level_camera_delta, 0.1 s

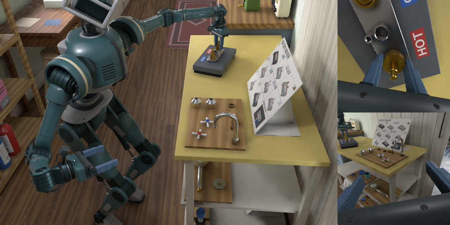R -242 769 797, 84 7 54, 54 -23 -81, 110. L 252 857 1771, 0 100 0, -50 0 86, 36. Base. Camera 952, -3 60 80, 100 5 0

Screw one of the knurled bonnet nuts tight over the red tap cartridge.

R500500500 L500500500500530500510
